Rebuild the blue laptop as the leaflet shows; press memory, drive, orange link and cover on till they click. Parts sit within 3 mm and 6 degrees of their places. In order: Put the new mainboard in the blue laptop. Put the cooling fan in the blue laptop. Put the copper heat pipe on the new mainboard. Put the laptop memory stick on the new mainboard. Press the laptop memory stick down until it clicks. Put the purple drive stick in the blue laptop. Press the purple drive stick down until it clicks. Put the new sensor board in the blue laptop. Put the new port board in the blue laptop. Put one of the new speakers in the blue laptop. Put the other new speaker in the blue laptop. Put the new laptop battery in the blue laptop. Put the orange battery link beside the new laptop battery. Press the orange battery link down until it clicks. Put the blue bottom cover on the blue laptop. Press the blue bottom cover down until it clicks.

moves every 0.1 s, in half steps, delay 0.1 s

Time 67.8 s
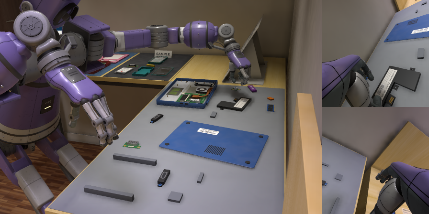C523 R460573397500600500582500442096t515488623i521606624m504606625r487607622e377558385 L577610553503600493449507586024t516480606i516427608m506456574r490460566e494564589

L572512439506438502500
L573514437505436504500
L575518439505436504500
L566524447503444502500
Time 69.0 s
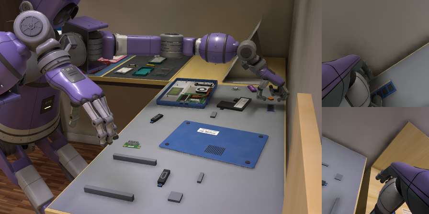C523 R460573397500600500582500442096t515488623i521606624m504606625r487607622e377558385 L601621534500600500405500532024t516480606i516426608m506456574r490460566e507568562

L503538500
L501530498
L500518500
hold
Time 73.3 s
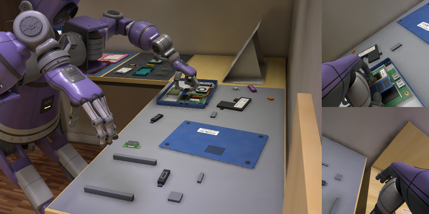C523 R460573397500600500582500442096t515488623i521606624m504606625r487607622e377558385 L519619562500600495406502533014t518474607i518434608m506455563r490457556e441550619

hold
L500502500499500502500
hold
hold
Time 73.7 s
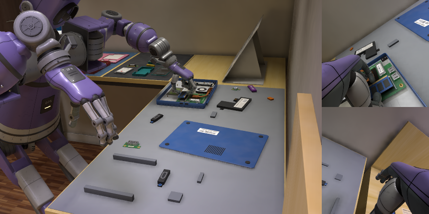C523 R460573397500600500582500442096t515488623i521606624m504606625r487607622e377558385 L518621563500600495406501533014t518474607i518434608m506455563r490457556e440550620

L500502500
L500504500500500503500
L500508500502502504500
L502510501
L500510500
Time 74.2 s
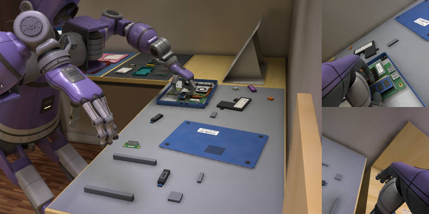C523 R460573397500600500582500442096t515488623i521606624m504606625r487607622e377558385 L518622563498600496406499534014t518474607i518434608m506455563r490457556e442550619

L500508500
L500506500
L500504500
L500504500
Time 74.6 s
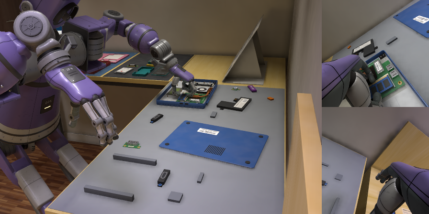C523 R460573397500600500582500442096t515488623i521606624m504606625r487607622e377558385 L518623563498600496406499534014t518474607i518434608m506455563r490457556e442550619

hold
hold
Lt500493497i501508497
Lt500497499i500503499
L500500500t500501500i500499500
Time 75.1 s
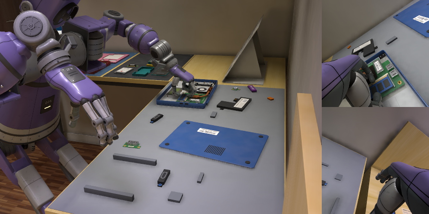C523 R460573397500600500582500442096t515488623i521606624m504606625r487607622e377558385 L518624563498600496406500534015t518474607i518434608m506455563r490457556e442550619

hold
Lt500502500i500498500
Lt500503500i500497500
Lt500503500i500496500
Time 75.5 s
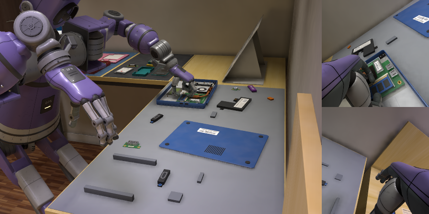C523 R460573397500600500582500442096t515488623i521606624m504606625r487607622e377558385 L518624563498600496406499534017t518476607i518433608m506455563r490457556e442550619

Li500496500
hold
Li499498500m500500501r500500501
L500498500t499499500i499500500m500501505r500502505
L500494500t499499499m500501506r500501505
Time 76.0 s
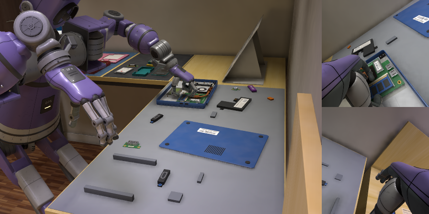C523 R460573397500600500582500442096t515488623i521606624m504606625r487607622e377558385 L518624563498600496406499534021t518478607i517428608m506455563r490457556e442550619

L500490500t500497499i500502500m500501510r500502509
L497492500503500500500t501492499i501507500
L494496498507500498500t500488500i501512500
L494500498508500496500t500490500
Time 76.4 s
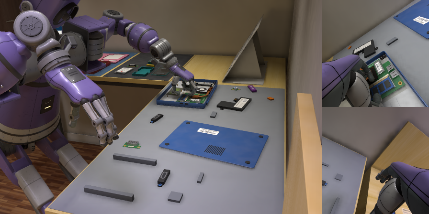C523 R460573397500600500582500442096t515488623i521606624m504606625r487607622e377558385 L517622563498600497406499534013t518473606i517433608m506457573r490460565e442550619

hold
Lt500505499i500501499
Lt500507500i500501500
Lt500501500
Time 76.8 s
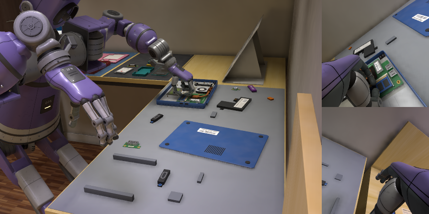C523 R460573397500600500582500442096t515488623i521606624m504606625r487607622e377558385 L517622563500600500406500534005t517468606i518440608m506457574r490460566e442550619

Li500501500
L500504500t500496500
L500508500
L500510500t500498498i500503498r500500499
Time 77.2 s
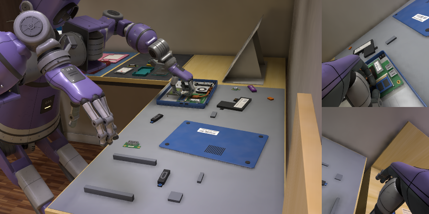C523 R460573397500600500582500442096t515488623i521606624m504606625r487607622e377558385 L517623563500600500406500534003t517467607i518441608m506457574r490460566e442550619

L500508500t500497500i500501500r500501500
L500508500t500499499i500502499r500500499
L500512500t501497499i501504499m500500497r500500498
L499514502t501495497i501506498r500500497
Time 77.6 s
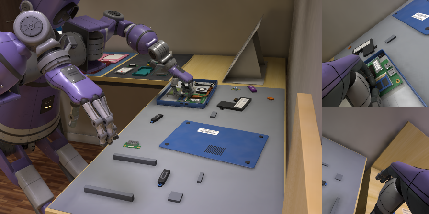C523 R460572397500600500582500442096t515488623i521606624m504606625r487607622e377558385 L517624563500600500406500534000t517465606i519443606m506457574r490460565e443551619

L497518500i501505499m500500497r500500497
L497520500i500503500m500500497r500500497
L494522501t500499501i500500502m500500497r500500497
L493524502t500501502i500498503m500500497r500500497
